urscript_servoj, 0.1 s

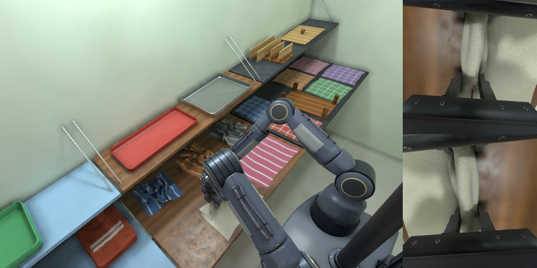R joints -7 65 10 88 -47 41 -38, 494 -51 14, 0 0 -100, 100 0 0, 32. L joints -21 65 -11 90 -17 33 -60, 493 63 15, 0 0 -100, -100 0 0, 32. Torso joints 517. Base. Camera 80 439 1013, 55 -47 -69, -71 -69 -10
servoj([-0.1231, 1.1426, 0.1812, 1.5431, -0.8194, 0.7217, -0.6714]) # right
rq_move(181) # right
servoj([-0.3645, 1.1265, -0.1966, 1.5657, -0.2931, 0.5694, -1.0422]) # left
rq_move(180) # left
set_torso([0.517])
set_base([0.000, 0.000, 0.0000])

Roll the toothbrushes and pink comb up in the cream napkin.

servoj([-0.1227, 1.1400, 0.1809, 1.5479, -0.8194, 0.7204, -0.6703]) # right
rq_move(190) # right
servoj([-0.3660, 1.1276, -0.1969, 1.5682, -0.2929, 0.5672, -1.0403]) # left
rq_move(189) # left
set_base([0.000, 0.000, -0.0003])
